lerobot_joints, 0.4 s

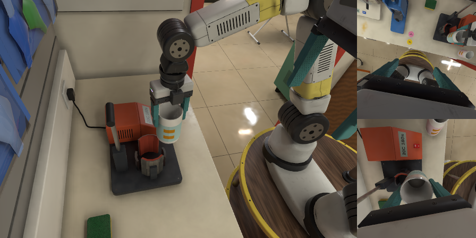R joints 10 11 7 102 -11 68 81, 526 -228 225, -1 0 -100, -98 -18 1, 80. L joints -26 -3 11 76 -7 112 35, 354 31 511, 0 0 -100, 0 -100 0, 110. Camera 654 228 739, -22 -64 -73, -97 24 9
{"right_j1.pos": 9.6, "right_j2.pos": 10.6, "right_j3.pos": 6.9, "right_j4.pos": 102.1, "right_j5.pos": -11.5, "right_j6.pos": 67.5, "right_j7.pos": 81.2, "right_grip.pos": 72, "left_j1.pos": -25.9, "left_j2.pos": -2.5, "left_j3.pos": 11.2, "left_j4.pos": 75.7, "left_j5.pos": -7.4, "left_j6.pos": 112.1, "left_j7.pos": 34.6, "left_grip.pos": 100}

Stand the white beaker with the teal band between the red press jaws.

{"right_j1.pos": 5.0, "right_j2.pos": 19.0, "right_j3.pos": 6.3, "right_j4.pos": 90.9, "right_j5.pos": -12.1, "right_j6.pos": 70.4, "right_j7.pos": 95.0, "right_grip.pos": 68, "left_j1.pos": -25.9, "left_j2.pos": -2.6, "left_j3.pos": 11.3, "left_j4.pos": 75.8, "left_j5.pos": -7.4, "left_j6.pos": 112.2, "left_j7.pos": 34.7, "left_grip.pos": 100}
